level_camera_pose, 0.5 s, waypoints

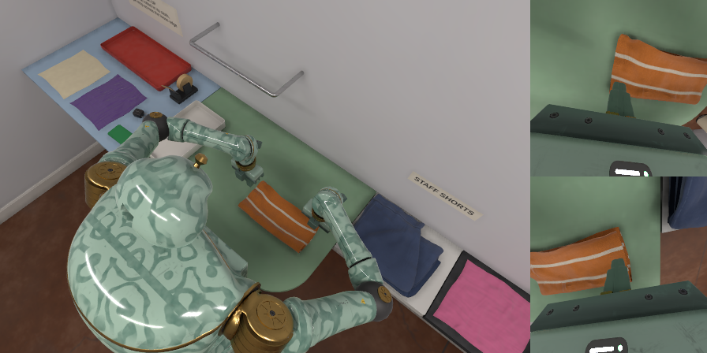R 168 1048 417, -5 100 5, 75 7 -66, 0. L -61 1021 575, 6 100 -4, 75 -7 -66, 0. Base. Camera 1129, 0 86 51, 100 1 0
R542762354495600505575507434000 L485755394506600496575493434000 B500500500

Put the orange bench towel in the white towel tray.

R538761349495600504575506434000
